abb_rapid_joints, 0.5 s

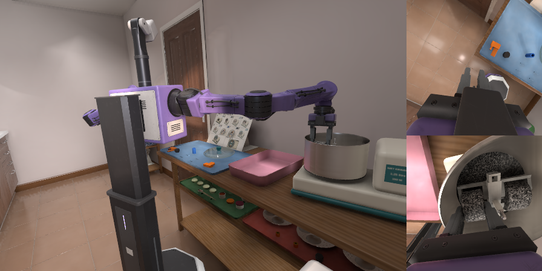R joints 116 98 69 70 41 122 -63, 323 -718 210, -9 1 -100, -13 -99 0, 48. L joints 157 109 45 120 -60 -121 57, 427 460 294, 34 0 -94, 0 -100 0, 20. Torso joints 801. Base. Camera -638 -767 463, 81 54 -22, 54 -84 -7
T_ROB_R: MoveAbsJ [115.9,98.3,69.5,69.8,40.6,122.3,-63.1], vmax, fine, tool0;
T_ROB_R: g_MoveTo 47.8;
T_ROB_L: MoveAbsJ [157.4,108.9,45.3,120.2,-60.0,-120.6,57.4], vmax, fine, tool0;
T_ROB_L: g_MoveTo 19.7;
Set_torso [801.0];
Set_base [0.0,0.0,0.0];

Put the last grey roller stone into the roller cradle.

T_ROB_R: MoveAbsJ [116.1,98.5,66.0,69.8,44.3,117.5,-60.1], vmax, fine, tool0;
T_ROB_R: g_MoveTo 37.7;
T_ROB_L: MoveAbsJ [157.4,108.9,45.3,120.2,-60.0,-120.6,57.3], vmax, fine, tool0;
